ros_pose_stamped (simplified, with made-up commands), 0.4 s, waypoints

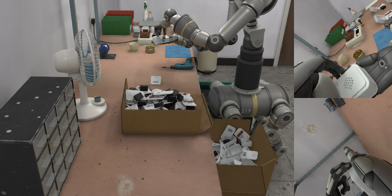R 602 -32 975, 52 22 83, 81 17 -56, 26, tips 47 87 62, 22 121 81, 4 130 85, -15 123 81, -33 105 70. L 613 -11 941, 10 -10 -99, -37 92 -13, 49, tips 13 -6 104, 20 -68 105, 6 -68 105, -8 -36 47, -19 -35 43. Camera 791 1845 1533, -4 -88 -48, -100 5 -1
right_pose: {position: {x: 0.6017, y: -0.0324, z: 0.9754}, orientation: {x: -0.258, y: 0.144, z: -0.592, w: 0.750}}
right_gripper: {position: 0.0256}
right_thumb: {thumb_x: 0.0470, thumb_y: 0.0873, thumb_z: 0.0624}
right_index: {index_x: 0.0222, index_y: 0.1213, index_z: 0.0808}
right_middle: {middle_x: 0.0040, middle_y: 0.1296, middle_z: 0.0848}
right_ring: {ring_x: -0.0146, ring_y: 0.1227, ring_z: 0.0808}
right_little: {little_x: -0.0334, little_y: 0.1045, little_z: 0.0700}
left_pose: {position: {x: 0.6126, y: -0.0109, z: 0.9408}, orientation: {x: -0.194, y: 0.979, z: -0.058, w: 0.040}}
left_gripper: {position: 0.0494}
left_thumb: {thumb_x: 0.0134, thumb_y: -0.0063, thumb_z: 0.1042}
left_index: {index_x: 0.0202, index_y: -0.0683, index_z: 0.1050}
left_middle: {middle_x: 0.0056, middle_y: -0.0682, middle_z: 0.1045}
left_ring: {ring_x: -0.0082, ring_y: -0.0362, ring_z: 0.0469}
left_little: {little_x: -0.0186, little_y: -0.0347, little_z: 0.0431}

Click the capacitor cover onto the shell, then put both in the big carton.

right_pose: {position: {x: 0.6020, y: -0.0315, z: 0.9830}, orientation: {x: -0.249, y: 0.148, z: -0.590, w: 0.754}}
right_gripper: {position: 0.0237}
right_thumb: {thumb_x: 0.0466, thumb_y: 0.0878, thumb_z: 0.0626}
right_index: {index_x: 0.0223, index_y: 0.1216, index_z: 0.0809}
right_middle: {middle_x: 0.0030, middle_y: 0.1255, middle_z: 0.0888}
right_ring: {ring_x: -0.0146, ring_y: 0.1176, ring_z: 0.0856}
right_little: {little_x: -0.0334, little_y: 0.0966, little_z: 0.0780}
left_pose: {position: {x: 0.6128, y: -0.0105, z: 0.9244}, orientation: {x: -0.194, y: 0.979, z: -0.055, w: 0.038}}
left_gripper: {position: 0.0349}
left_thumb: {thumb_x: 0.0164, thumb_y: -0.0487, thumb_z: 0.0917}
left_index: {index_x: 0.0185, index_y: -0.0478, index_z: 0.1011}
left_middle: {middle_x: 0.0045, middle_y: -0.0484, middle_z: 0.0984}
left_ring: {ring_x: -0.0083, ring_y: -0.0354, ring_z: 0.0476}
left_little: {little_x: -0.0183, little_y: -0.0348, little_z: 0.0431}
